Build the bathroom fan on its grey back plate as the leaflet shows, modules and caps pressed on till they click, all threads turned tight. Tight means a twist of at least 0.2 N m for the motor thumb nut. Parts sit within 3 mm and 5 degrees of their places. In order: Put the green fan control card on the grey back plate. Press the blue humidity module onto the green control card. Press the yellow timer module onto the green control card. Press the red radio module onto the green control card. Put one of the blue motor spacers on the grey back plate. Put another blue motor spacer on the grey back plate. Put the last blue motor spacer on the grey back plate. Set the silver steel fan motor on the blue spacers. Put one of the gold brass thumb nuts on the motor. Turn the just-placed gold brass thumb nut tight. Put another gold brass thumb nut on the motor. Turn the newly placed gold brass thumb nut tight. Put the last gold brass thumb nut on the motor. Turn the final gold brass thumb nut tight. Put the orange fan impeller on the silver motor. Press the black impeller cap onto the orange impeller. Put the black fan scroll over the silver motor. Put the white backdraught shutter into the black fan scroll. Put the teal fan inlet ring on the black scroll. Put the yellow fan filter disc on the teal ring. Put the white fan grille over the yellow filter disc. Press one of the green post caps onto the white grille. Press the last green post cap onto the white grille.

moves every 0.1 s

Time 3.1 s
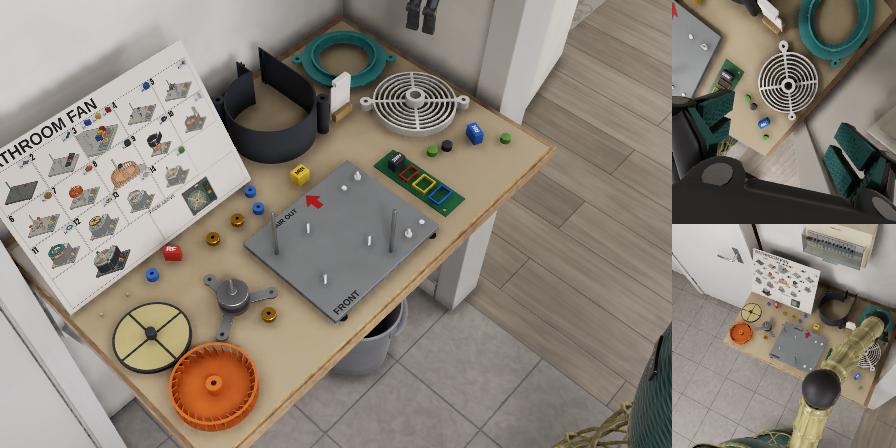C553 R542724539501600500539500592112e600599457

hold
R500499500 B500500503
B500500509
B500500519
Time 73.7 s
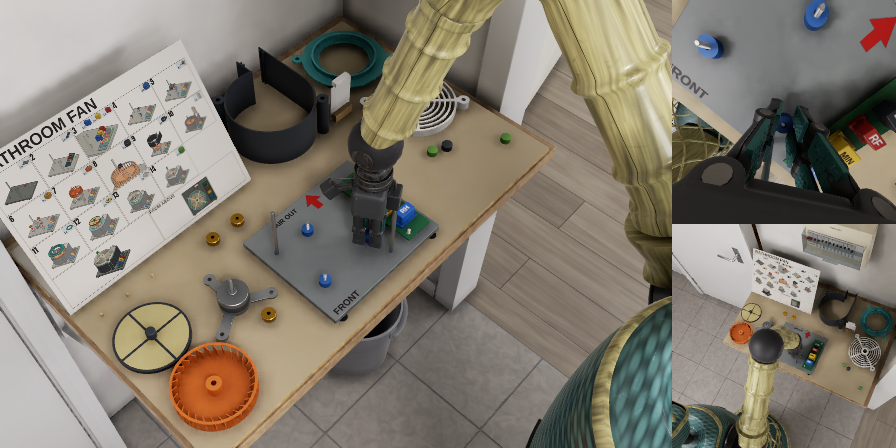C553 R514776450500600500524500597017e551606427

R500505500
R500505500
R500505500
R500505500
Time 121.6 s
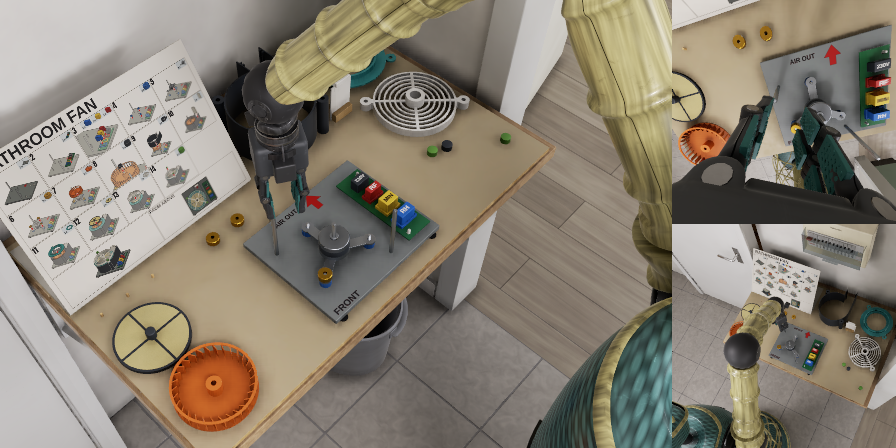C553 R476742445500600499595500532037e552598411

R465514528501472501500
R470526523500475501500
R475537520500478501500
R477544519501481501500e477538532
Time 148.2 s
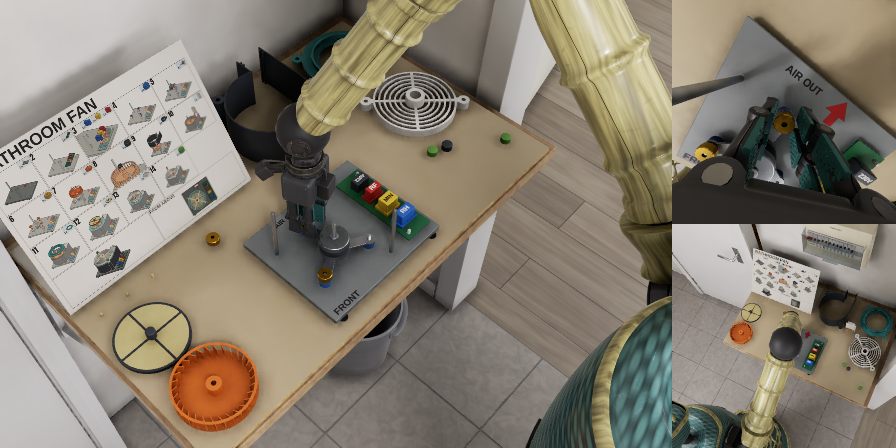C553 R486775456500600500530500595026e552617444

R500500500500446500500
R500500500500446501500
R500500499500447500500e524518534
R500500499500447500500
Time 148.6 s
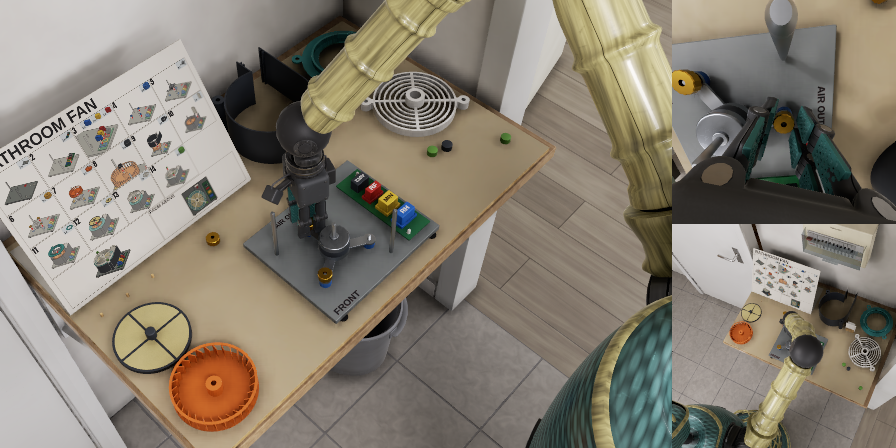C553 R486774456500600500450500587026e563624459

R500500500500446500500
R500500500500446501500
R500500499500446501500e520523527
R500500499500450500473
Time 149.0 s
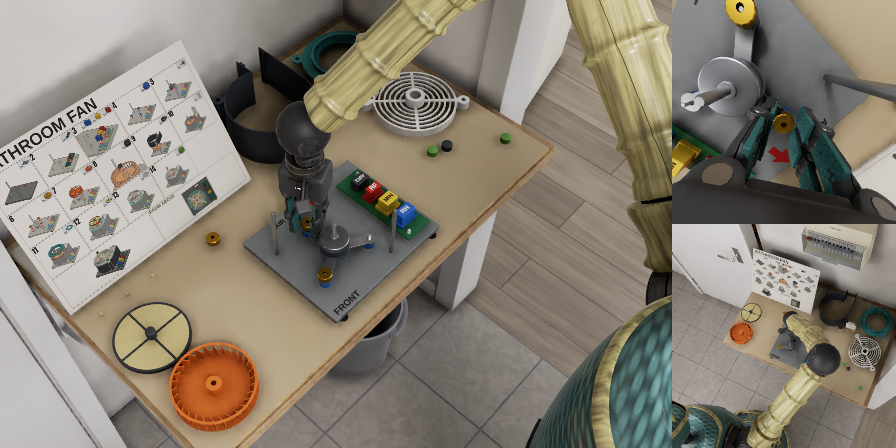C553 R486775456500600500402500522026e572633471

R500500500500469500500
R500500499500494500500
R500499499500523500500e494491491
R500499499500544500500
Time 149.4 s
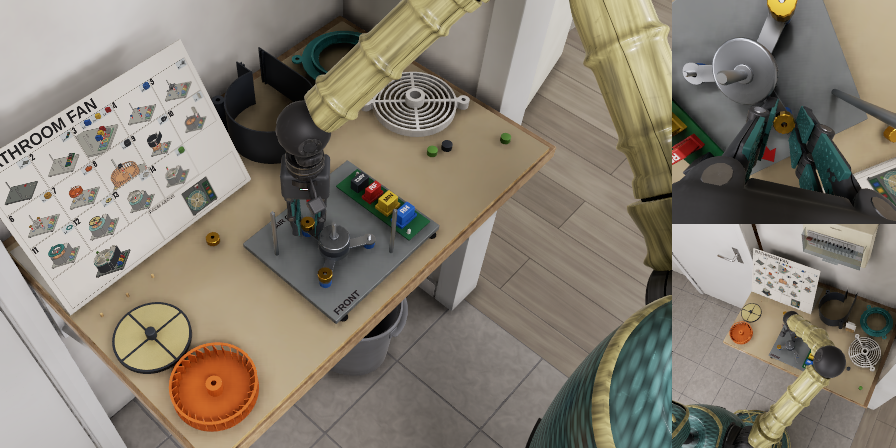C553 R486775457500600499401500510023e573635473

R500499499500553500500e483479477
R500499499500554500500
R500499499500554499500
R500499499500555499500e478480469
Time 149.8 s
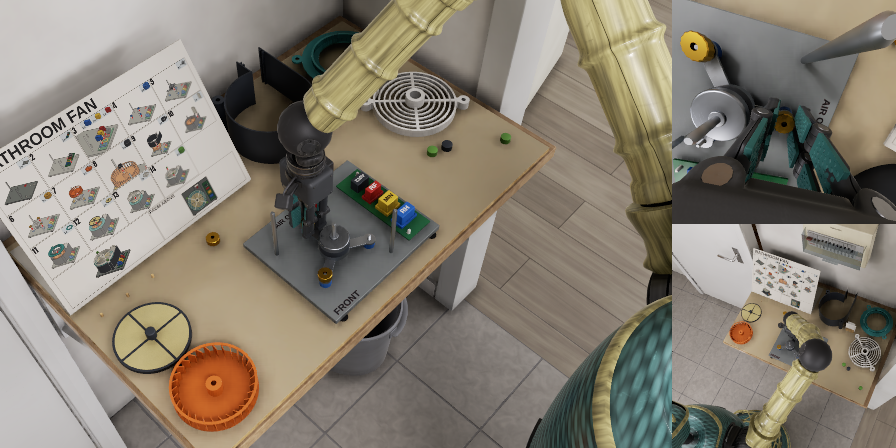C553 R486775457499600499439500579021e565625461

R499499499500555499500
R499499499500554499500
R499499499500554499500
R499499499500554500500
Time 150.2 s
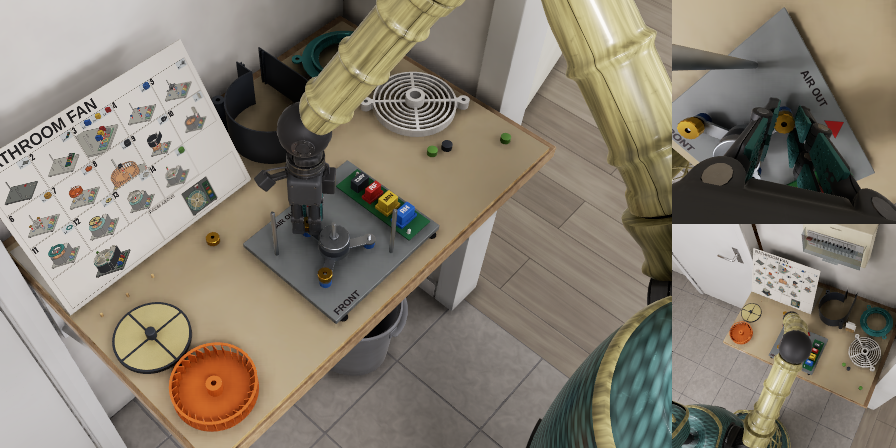C553 R486775456500600500518501598021e555618447

R499499500500554500500e479490469
R499499500500554500500
R499499500499554500500
R499499500499554500500
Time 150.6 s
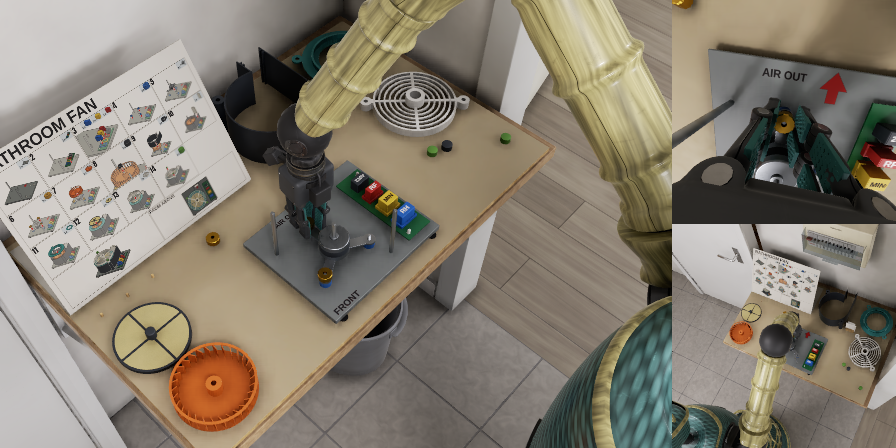C553 R486775456499600500585501553021e545614433

R499499500500554500500
R499499500500554500500
R499499500500554499500e480500470
R499499500500554499500
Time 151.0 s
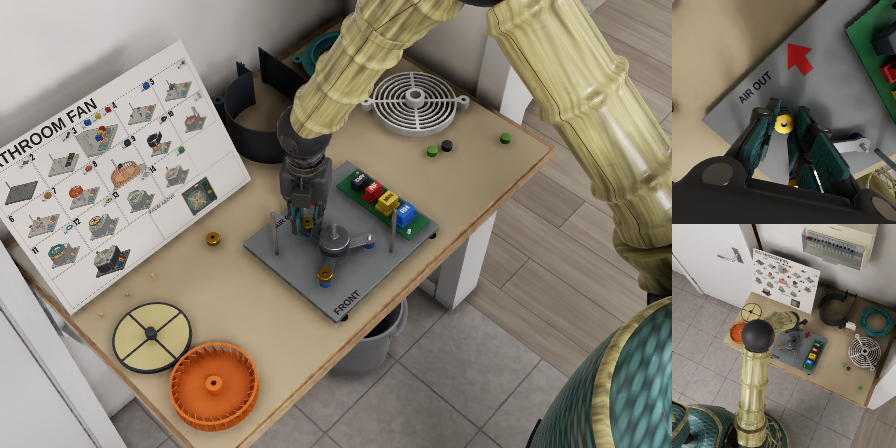C553 R486775456499600500596500473021e536613420

R499499500500554500500
R499499500500554500500
R499499500500554499500
R499499500500551499500
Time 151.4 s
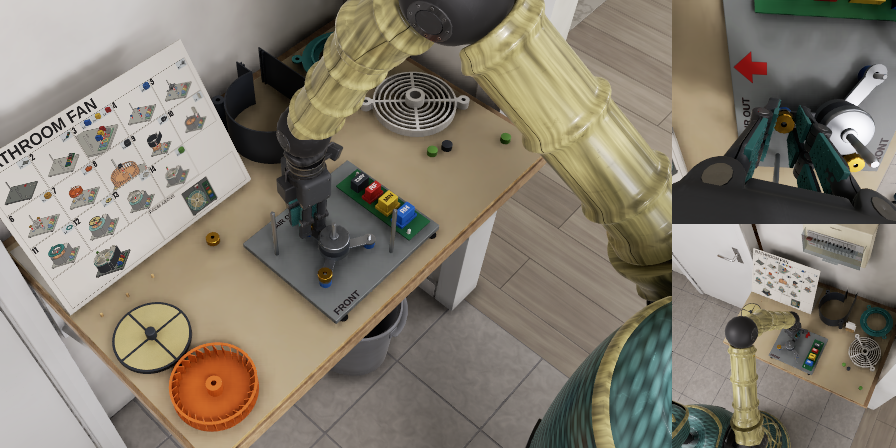C553 R486775456499600500545500411021e527615406

R499499500500531500500
R499499500500510500500
hold
hold
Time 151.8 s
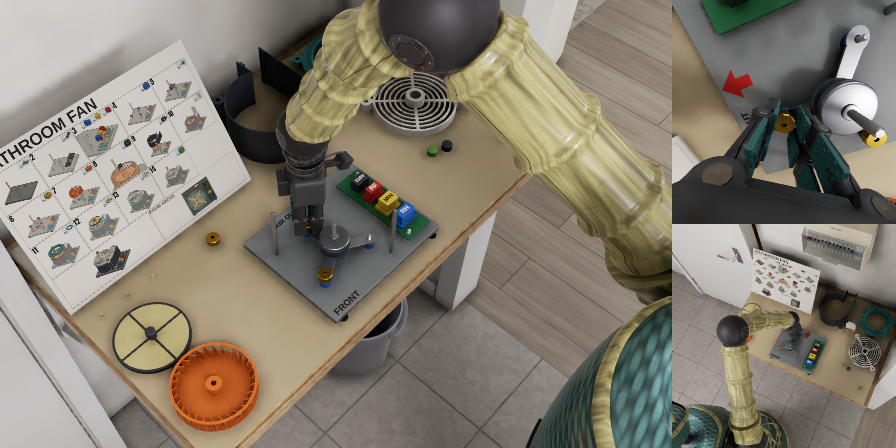C553 R486775456499600500518500402021e523617400

R500500500500500500500
hold
hold
hold
R500500500500500500500
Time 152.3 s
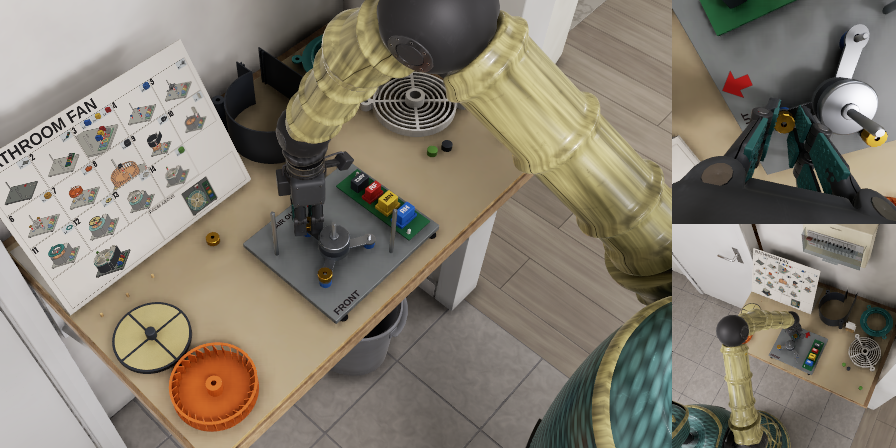C553 R486775456499600500517500401021e523617400

hold
hold
hold
R500499500500497500510
R499499500500492500505
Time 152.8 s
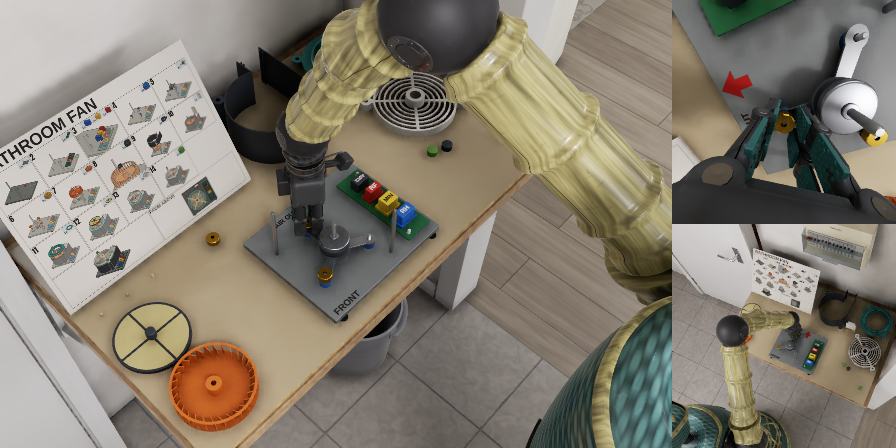C553 R486775456500600500517500401022e523617400

R499499500500474500500
R501500499500455500500
R501500499500447500500
R501500500500446500500
